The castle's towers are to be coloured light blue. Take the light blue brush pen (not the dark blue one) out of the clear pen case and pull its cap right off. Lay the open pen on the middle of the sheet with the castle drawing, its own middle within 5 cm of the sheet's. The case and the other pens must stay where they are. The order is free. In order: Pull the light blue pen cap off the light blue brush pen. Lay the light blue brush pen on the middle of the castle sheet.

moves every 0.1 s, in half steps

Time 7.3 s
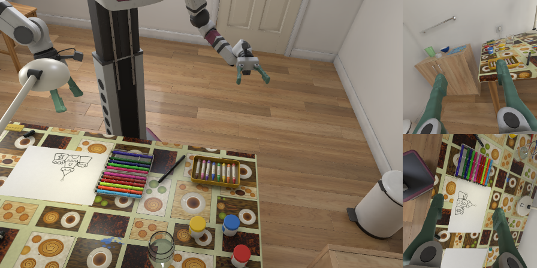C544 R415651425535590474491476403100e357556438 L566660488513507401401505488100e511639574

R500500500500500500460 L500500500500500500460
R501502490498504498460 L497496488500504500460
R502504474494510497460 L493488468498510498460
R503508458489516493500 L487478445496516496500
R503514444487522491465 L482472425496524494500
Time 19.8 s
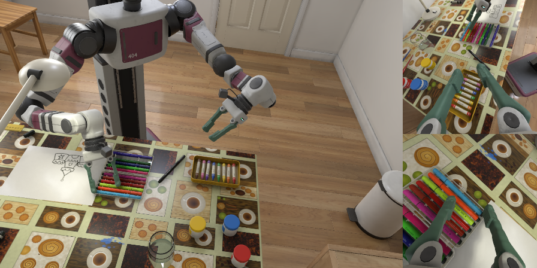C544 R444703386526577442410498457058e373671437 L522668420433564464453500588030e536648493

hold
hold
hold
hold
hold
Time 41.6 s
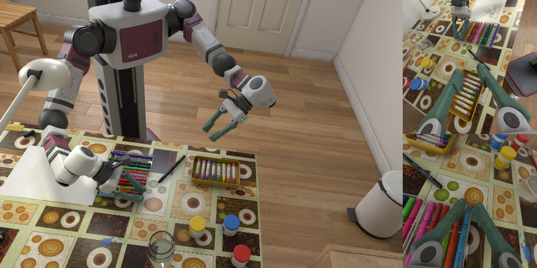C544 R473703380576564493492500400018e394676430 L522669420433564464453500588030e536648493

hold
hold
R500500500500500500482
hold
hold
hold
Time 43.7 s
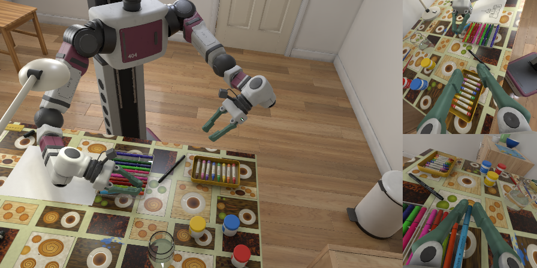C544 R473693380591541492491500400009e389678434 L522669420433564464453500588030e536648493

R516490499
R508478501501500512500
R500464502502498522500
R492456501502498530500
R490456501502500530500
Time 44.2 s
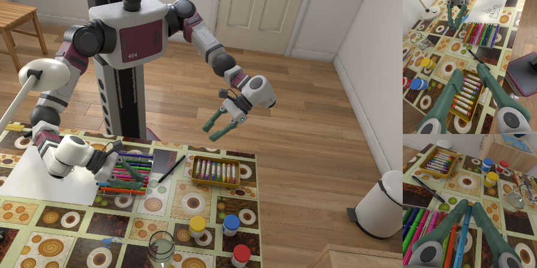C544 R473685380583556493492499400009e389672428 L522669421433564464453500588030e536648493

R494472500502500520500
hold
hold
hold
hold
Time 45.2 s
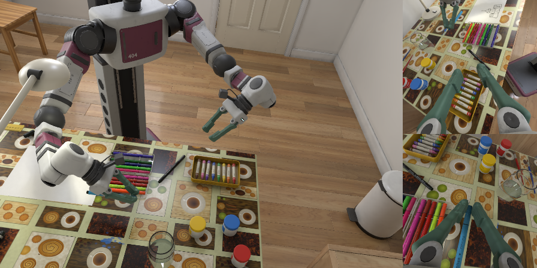C544 R470691370573568494492501400009e397666421 L522669420433564464453500588030e536648493

R493572491501500508500
R494562498
R496546500498502502500
R498530500
R500516500
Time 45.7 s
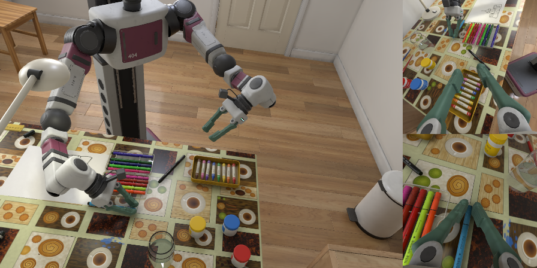C544 R469705369571570494491500400009e400671424 L522669420433564464453500588030e536648493

R500508500
R500506500500500500515
hold
hold
hold
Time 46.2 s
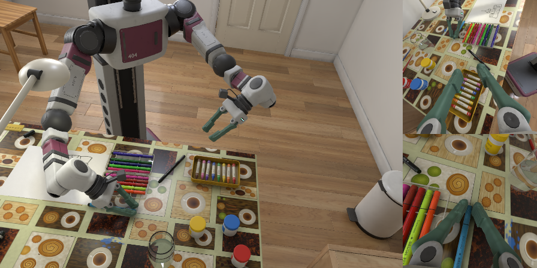C544 R469706369571570494491500400013e400671424 L522669420433564464453500588030e536648493

hold
hold
hold
hold
R498494502
R492490503500500498500
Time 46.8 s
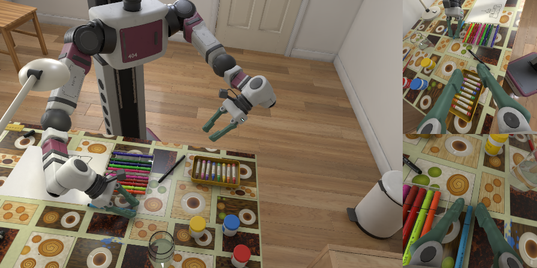C544 R469705369571570494491500400024e400671424 L522669420433564464453500588030e536648493

R468492503500500494500
R442494505499500492500
R428498508499500492500
R430500508499500492500
R448502504500500494500
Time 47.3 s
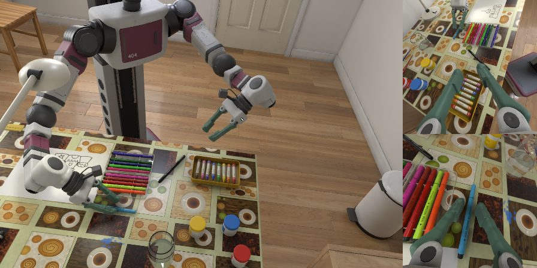C544 R453704371576565493491500400024e387671428 L522669420432564464453500588030e536648493

R468504503
R486508501
R496510500
hold
hold
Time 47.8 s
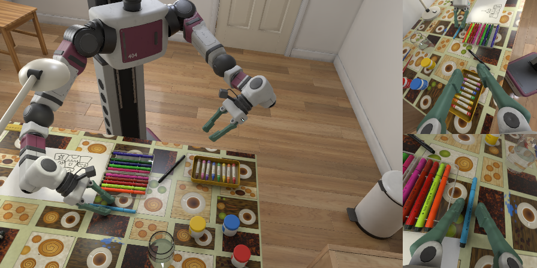C544 R450706371576564493491500400024e384671429 L522669421433564464453500588030e536648493

R500500502500500500476
hold
R500500500
hold
hold
hold
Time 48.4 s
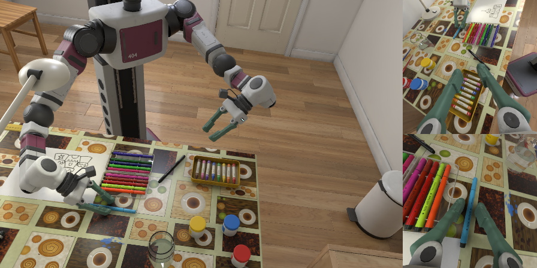C544 R450706371576564493491500400020e384671429 L522669421433564464453500588030e536648493

hold
hold
hold
hold
hold
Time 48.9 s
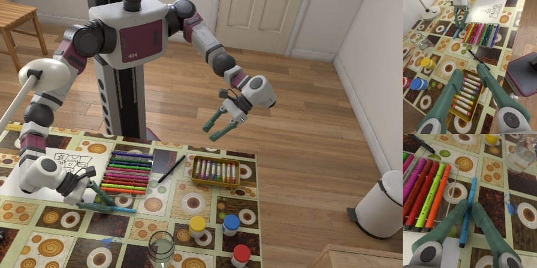C544 R450706371576564493491500400009e384671429 L522669421433564464453500588030e536648493

hold
hold
hold
R500488500
R500472500
R500452502
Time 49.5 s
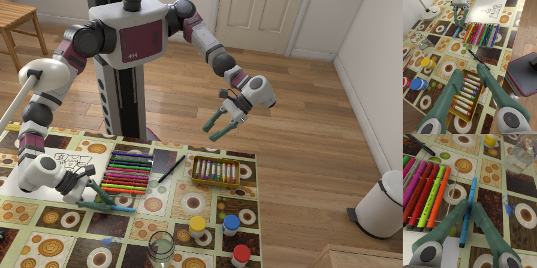C544 R450703371576565493491500400009e383669429 L522669420433564464453500588030e536648493

R504438506500498498500
R517428515500492498500
R536426525500488500500
R555440540500482500500
R568456549500478500500
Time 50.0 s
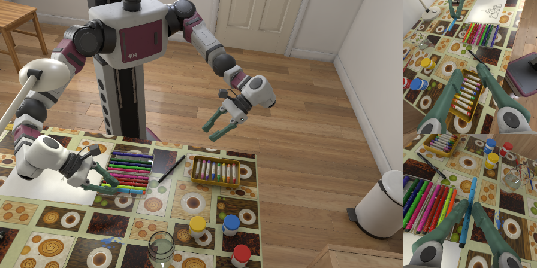C544 R457685376576564499499500400009e383664425 L522669420433564464453500588030e536648493

R575470554500476500500
R577478556502474500500
R577482558502474500500
R577484558500474500500
R577486558500476498500
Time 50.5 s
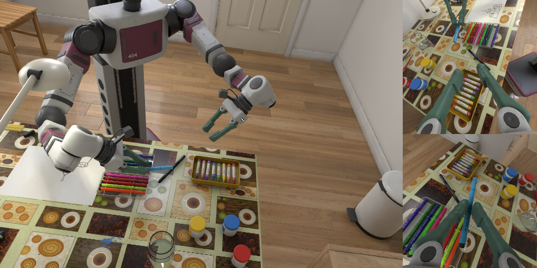C544 R478679392574565517523500403009e399667421 L522669420433564464453500588030e536648493

R577486558500476498500
R577488558500474500500
R575488556500474500500
R564490547500480500500
R547492534500484500500
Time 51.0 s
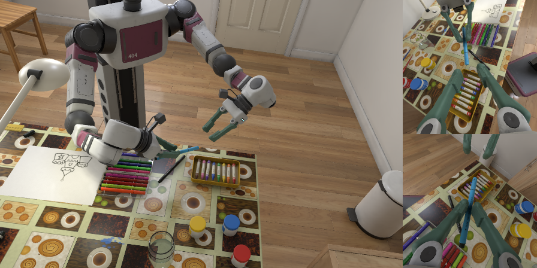C544 R499676407569564533544500410009e421669422 L522669420433564464453500588030e536648493

R524494520
hold
R500500500
R500500498
hold
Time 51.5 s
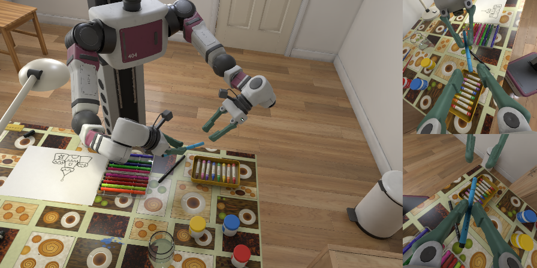C544 R502676409568564536547500412009e424669422 L522669420433564464453500588030e536648493

hold
hold
L487514493
L475528486
L468532483
L468528483
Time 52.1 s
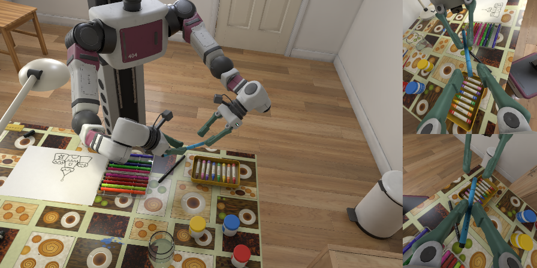C544 R502676409568564536547500412009e424669422 L518673418432564464453500588030e533650492

L477518486
L483508491
hold
hold
L500500500
L500500500500500500470
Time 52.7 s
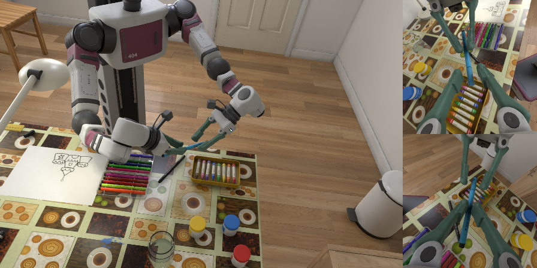C544 R502676409568564536547500412009e424669422 L514676416433564464453500588030e531651491

hold
hold
hold
hold
hold
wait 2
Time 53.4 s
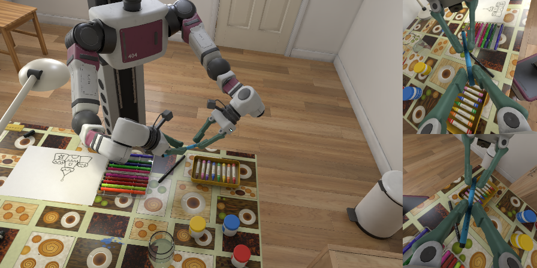C544 R502676409568564536547500412009e424669422 L514676416433564464453500588011e531651491

hold
hold
hold
hold
hold
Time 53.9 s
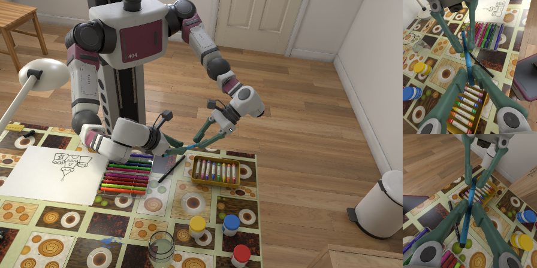C544 R502676409568564536547500412009e425669422 L514676416433564464453500588010e531651491

hold
R498500498 L502498502
R496500498 L506498503
R492500497 L513500507
R488500495 L519500510
R488498495 L523498512
R490500495 L527500514
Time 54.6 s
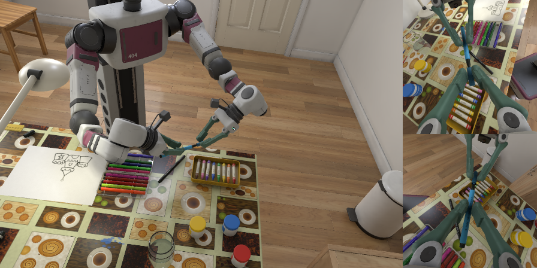C544 R500676409568564536547500412009e423669422 L516676417433564464453500588010e533651492

R489500493 L534500517
R489500493 L534500519
R492500497 L523500514
hold
hold
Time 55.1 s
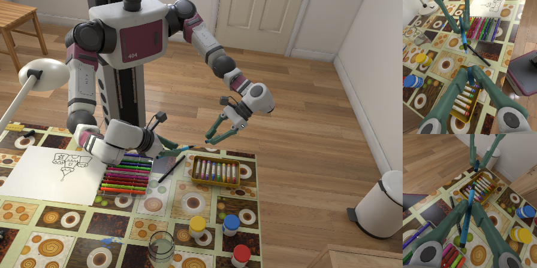C544 R498676407568564536547500412009e421668421 L524676421432564464453500588010e536650494

hold
hold
R480504502500502500500 L482510501500498500500
R458510499500506500500 L462522503500496500500
R433514495500508500500 L444530505500494500500
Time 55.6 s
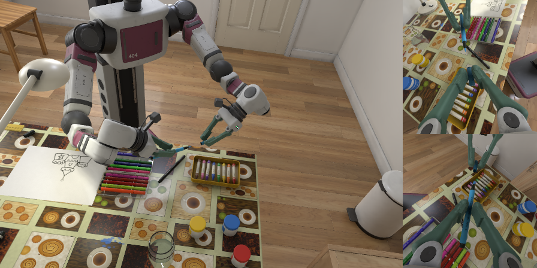C544 R492677407569564534545500410009e416670422 L518679421433564462451500587010e534656495

R417516495500510500500 L430536506500492500500
R411518497500510500500 L426542508500490500500
R412520499502510500500 L429542510500490502500
R411520497502512500500 L430544508500492502500
R413520497500512500500 L432548508500494500500
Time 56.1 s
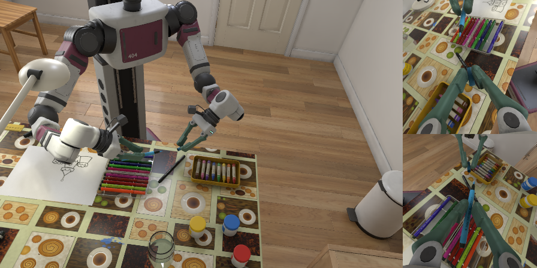C544 R467682406572564526534500406009e389670426 L499691423437564457443500582010e520675501

R413520497500510500500 L436552507
R413520497500510500500 L442554507
R413520495500510500500 L452550506500500500500
R413522497500510500500 L464540505
R413522497500510500500 L482528503
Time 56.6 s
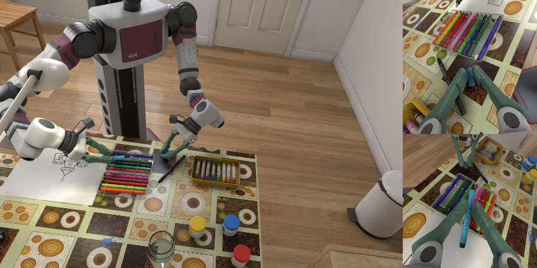C544 R443688405574564519525500403009e364659436 L485704424437564456443500582010e506684504

R415524497500510500500 L494518502
R415526497500508500500 L500510500
R415528497500506500500 L502506500
R415530497500504500500
R417532497500504502500
